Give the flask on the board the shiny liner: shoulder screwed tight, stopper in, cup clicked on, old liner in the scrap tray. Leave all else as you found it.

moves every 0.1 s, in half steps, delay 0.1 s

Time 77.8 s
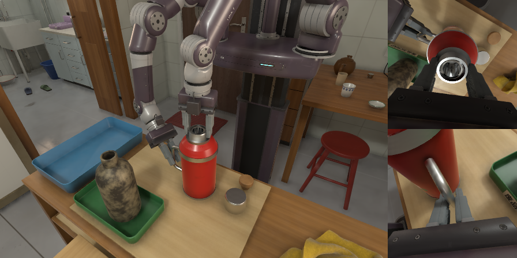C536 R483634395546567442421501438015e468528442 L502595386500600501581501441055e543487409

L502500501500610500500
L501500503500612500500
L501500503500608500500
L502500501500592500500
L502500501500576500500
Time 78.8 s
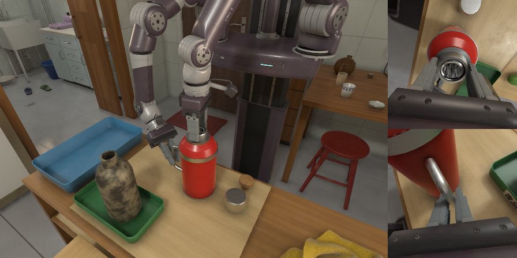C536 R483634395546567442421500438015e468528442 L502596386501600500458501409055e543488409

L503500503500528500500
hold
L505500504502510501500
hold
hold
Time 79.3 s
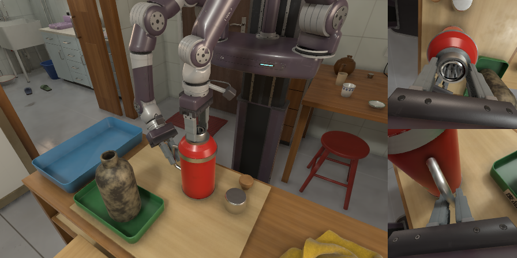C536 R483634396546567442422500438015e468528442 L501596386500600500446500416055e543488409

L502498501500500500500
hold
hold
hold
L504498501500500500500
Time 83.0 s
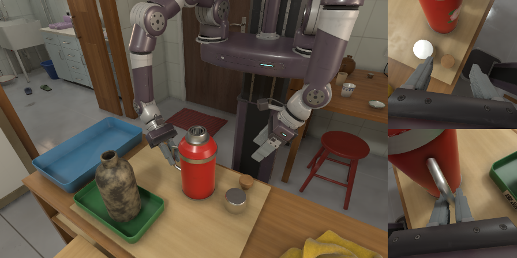C536 R483634395546567442422500438015e468528442 L547618385446584509520502598070e585506393

Re499500497 L507584498503466530500e532614466
L505560497499476521500
L503534497498486512500
L500512500
L499500502499500502500
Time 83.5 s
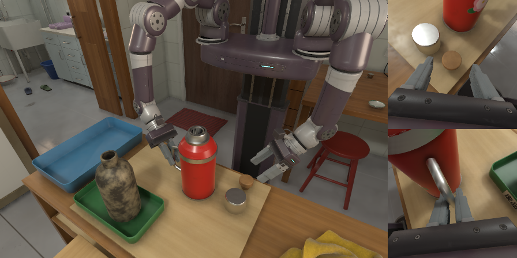C536 R483634395546567442422500438015e467528441 L548635384429571497496501600070e591525388

hold
hold
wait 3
L500498500
hold
L499500502
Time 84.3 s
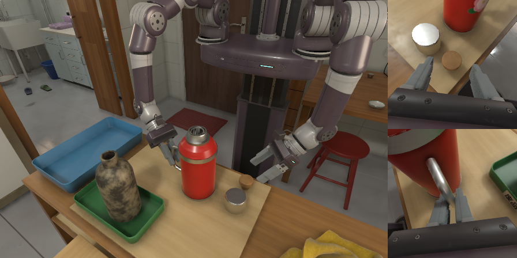C536 R483634395546567442422500438015e467528441 L548635384429570497496501600070e591525388

hold
hold
L492508499
L481518500
L468530500
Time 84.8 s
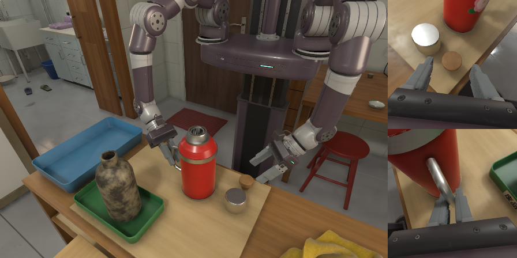C536 R483634395546567442422500438015e467528441 L547636383429570497496501600070e588527388

L462538500
L466534501
L477524501
L489510501
hold
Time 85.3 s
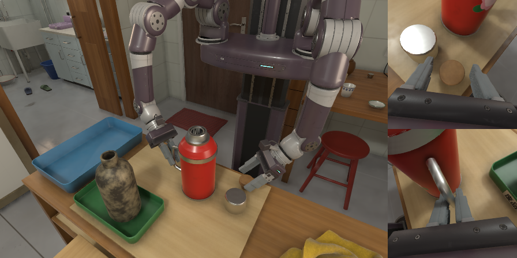C536 R483634395546567442422500438015e467528441 L539644383429570497497500600070e582535389

hold
L501498503500500500460
L501498503500500500460
L502500501500500500460
L502500501500500500490
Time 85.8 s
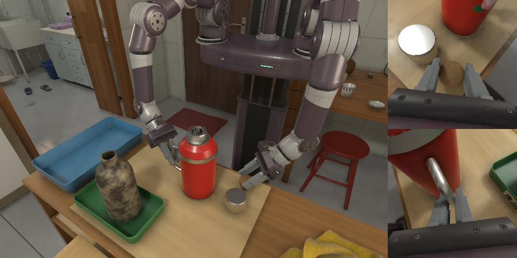C536 R483634395546567442422500438015e467528441 L538644383429570497496500600046e582535389

L502500501500500500490
L502500501500500500490
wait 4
L501482503
L501462503
L500432500
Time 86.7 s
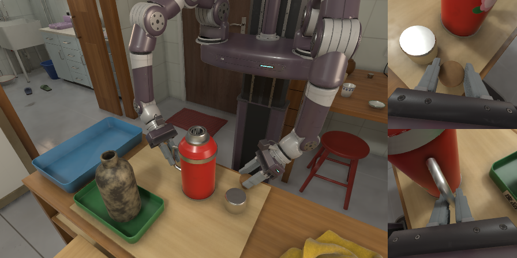C536 R483634395546567442422500438015e467528441 L539639383429571497496501600045e582531389

L500410500
L499396502
L499388502
L499386502
L500386500
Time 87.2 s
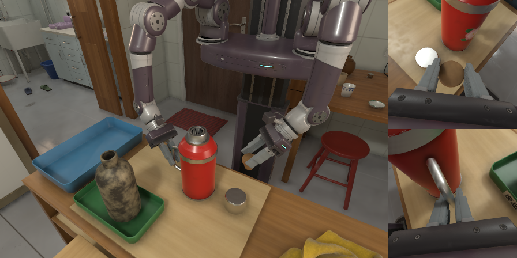C536 R483634395546567442422500438015e467528441 L539611383430571496496501600045e584505395

L497386501
L493386502
L478390503
L460400506
L436426508
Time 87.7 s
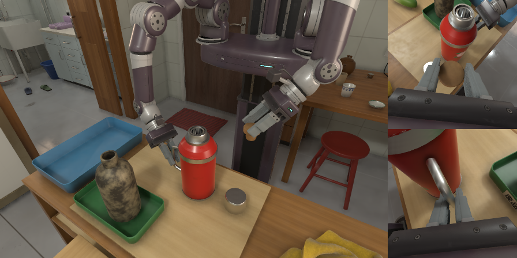C536 R483634395546567442422500438015e467528441 L533584384429571497496501600045e585480408

L423454510500500500500
L434478510
L455490508
L480496504
L495498503
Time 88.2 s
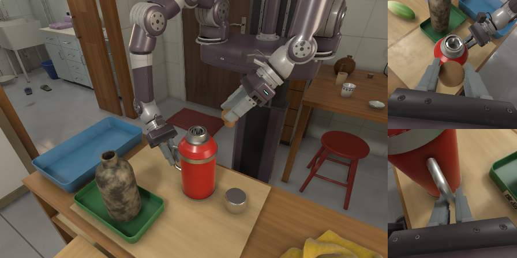C536 R483634395546567442422500438015e467528441 L520580386430571497496500600045e579477413

hold
hold
L485498499
L463500498
L435500498
L419500496
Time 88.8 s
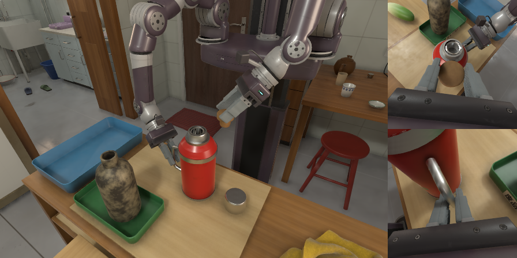C536 R483634395546567442422500438015e467528441 L512580385430571497496500600045e575478412

L421502497
L435506499
L462518500
L485528499
L498530499
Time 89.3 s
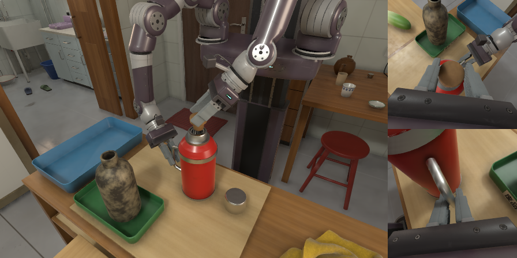C536 R483634395546567442422500438015e468528441 L498584385429571497496500600045e566484410

L503526503
L503514503
hold
hold
L504514501
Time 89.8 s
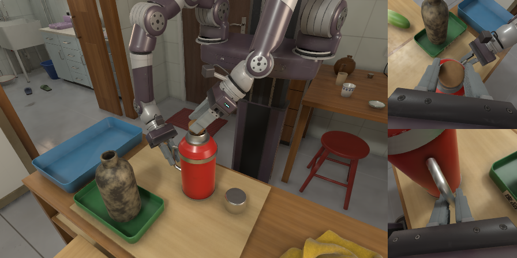C536 R483634395546567442422500438015e467528441 L498587385429570497496501600045e565486410

L504522501
L503526503
L503528503
L503528503
hold
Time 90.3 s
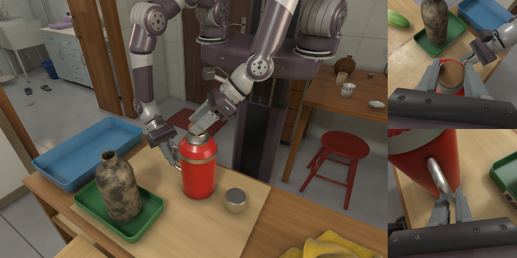C536 R483634395546567442422500438015e467528441 L498589385428570497496501600045e564489409

L504512501
L504506501
L504504501
hold
hold
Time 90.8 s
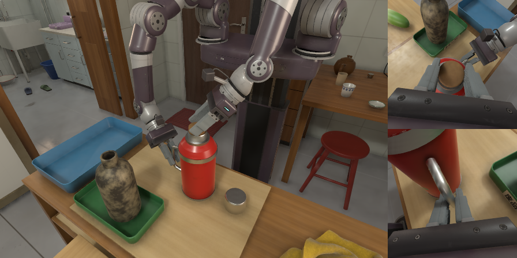C536 R483634395546567442422500438015e467528441 L498589385429570497496501600046e564488409

L502498501500500500500
hold
hold
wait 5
L502498501500500500524
hold
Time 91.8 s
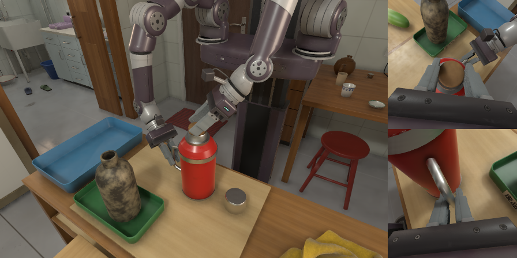C536 R483634395546567442422500438015e467528441 L497589385429570497496501600070e564488409

hold
hold
L505496504
L509486503
L521474501501500498520
L544464489500500500500
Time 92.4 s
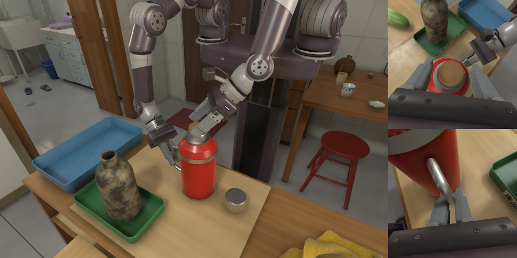C536 R483634395546567442422500438015e467528441 L499587385429570497496500600070e566486410

L564462477
L583476465501500503500
L595492456
L599502451501502503500
L596510452499500502500
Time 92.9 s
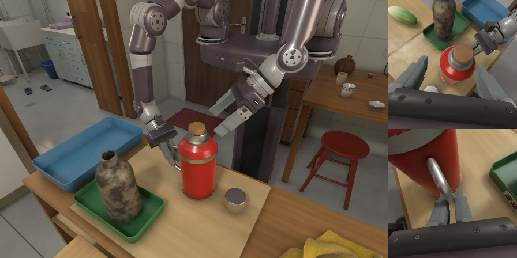C536 R483634395546567442422500438015e467528441 L521582375428569497496500600090e579480404

L590532456499500502500
L577554465499500502500
L552580475
L530598487
L514608496
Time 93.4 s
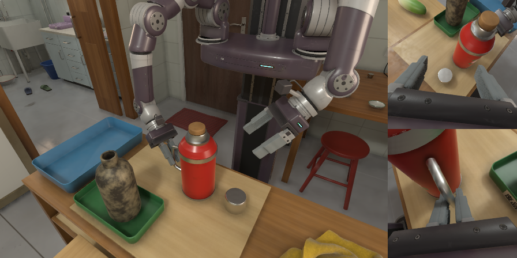C536 R483634395546567442422500438015e467528441 L537598366427568498497500600090e586494391

L506610502
L503610503
L503608503
L503602503
L503590503
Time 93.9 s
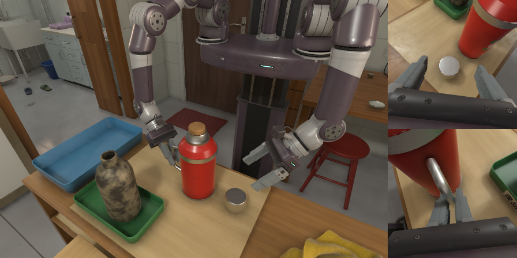C536 R483634395546567442422500438015e467528441 L537624366427568498497500600090e585520382

L501566503
L501540503
L501518503
hold
L502500501
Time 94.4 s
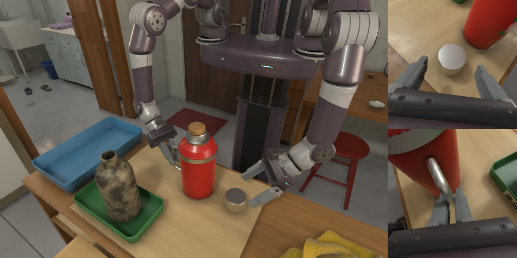C536 R483634395546567442422500438015e467528441 L537636366427568497496500600090e584529381

L502500501
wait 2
L499500502
L493506502
L483516501
L471526499
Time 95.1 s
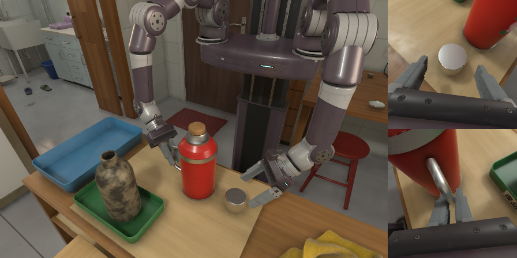C536 R483634395546567442422500438015e467528441 L536639366427568497496500600090e583532382

L463534498
L458538499
L460536499
L468528500
L479518499
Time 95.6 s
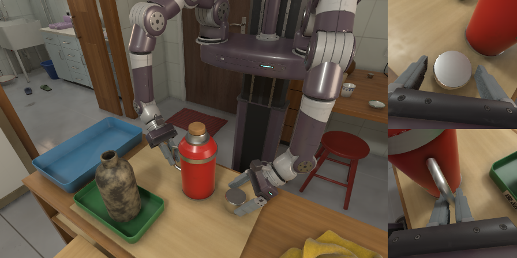C536 R483634395546567442422500438015e467528441 L525648365427568497496500600090e575542383

L491510501
hold
hold
L502498501500500500460
L502498501500500500460
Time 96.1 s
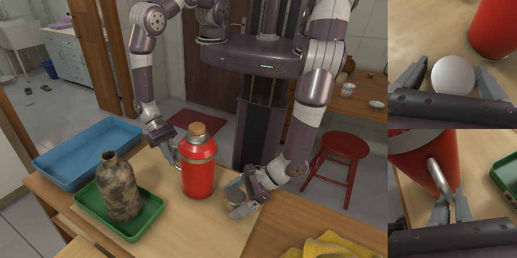C536 R483634395546567442422500438015e467528441 L524649365427568497496500600088e574543383

L502498501499500502460
L501498503499500502490
L501498503500500500490
L501498503500500500490
hold
